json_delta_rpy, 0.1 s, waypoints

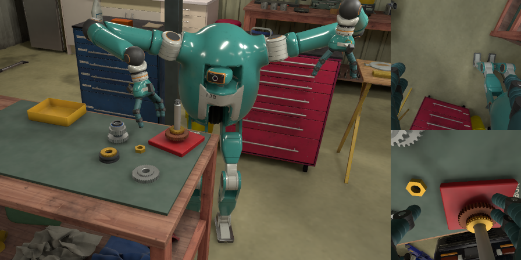R 422 -285 107, 18 25 -95, -83 56 -1, 94, tips 0 -56 146, 12 55 147, -12 55 147. L 327 404 279, -1 0 -100, 0 -100 0, 126, tips 0 75 145, 12 -74 147, -12 -74 147. Base. Camera 1592 -148 698, -88 2 -48, 0 100 4

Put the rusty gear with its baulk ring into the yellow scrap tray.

{"right": {"position": {"x": -19.8, "y": 40.1, "z": -10.0}, "rotation": {"roll": 2.9, "pitch": -1.4, "yaw": 0.0}, "grip": 0.76, "thumb": {"thumb_x": 0.0, "thumb_y": -1.1, "thumb_z": 0.2}, "index": {"index_x": 0.0, "index_y": 0.9, "index_z": -0.7}, "middle": {"middle_x": 0.0, "middle_y": 0.4, "middle_z": 0.0}}, "left": {"position": {"x": 0.3, "y": 0.5, "z": -0.5}, "rotation": {"roll": -0.1, "pitch": -0.4, "yaw": 0.0}}, "base": {"forward": -0.4, "left": 0.2, "turn_left": 0.0}}
